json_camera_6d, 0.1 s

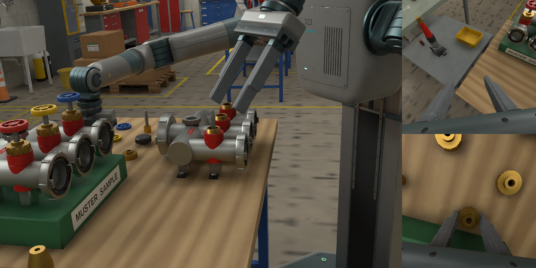R -301 93 1298, 6 94 33, 99 -3 -11, 48. L 49 -60 767, -49 87 0, -47 -27 84, 70. Base. Camera 513, -6 -94 -33
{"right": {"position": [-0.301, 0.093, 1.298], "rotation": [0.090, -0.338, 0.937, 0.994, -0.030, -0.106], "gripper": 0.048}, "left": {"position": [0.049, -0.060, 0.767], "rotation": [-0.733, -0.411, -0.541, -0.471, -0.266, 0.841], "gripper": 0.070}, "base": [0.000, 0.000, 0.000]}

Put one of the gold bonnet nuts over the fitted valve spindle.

{"right": {"position": [-0.302, 0.079, 1.293], "rotation": [0.090, -0.338, 0.937, 0.994, -0.029, -0.106], "gripper": 0.038}, "left": {"position": [0.049, -0.060, 0.768], "rotation": [-0.733, -0.411, -0.541, -0.471, -0.267, 0.841], "gripper": 0.070}, "base": [0.000, 0.000, 0.000]}
